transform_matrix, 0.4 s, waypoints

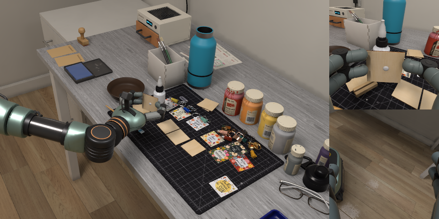R 394 -345 744, 30 83 -46, 95 -21 24, 126, tips 0 -75 146, 12 74 147, -12 74 147. L 441 661 845, 31 95 -8, 95 -31 1, 43, tips 0 32 130, 12 -28 131, -12 -28 131. Camera 607 -136 1444, -12 78 -61, 98 18 3
right matrix: -0.101 0.948 0.301 0.394 0.509 -0.210 0.835 -0.345 0.855 0.237 -0.462 0.744; gripper: 0.126; thumb: 0.000 -0.075 0.146; index: 0.012 0.074 0.147; middle: -0.012 0.074 0.147
left matrix: 0.020 0.950 0.312 0.441 0.079 -0.312 0.947 0.661 0.997 0.005 -0.081 0.845; gripper: 0.043; thumb: 0.000 0.032 0.130; index: 0.012 -0.028 0.131; middle: -0.012 -0.028 0.131

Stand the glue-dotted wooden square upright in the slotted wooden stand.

right matrix: -0.101 0.948 0.301 0.394 0.509 -0.211 0.835 -0.345 0.855 0.238 -0.461 0.744
left matrix: -0.018 1.000 0.009 0.421 0.127 -0.007 0.992 0.674 0.992 0.019 -0.127 0.840; gripper: 0.029; thumb: 0.000 0.026 0.128; index: 0.012 -0.022 0.128; middle: -0.012 -0.023 0.130
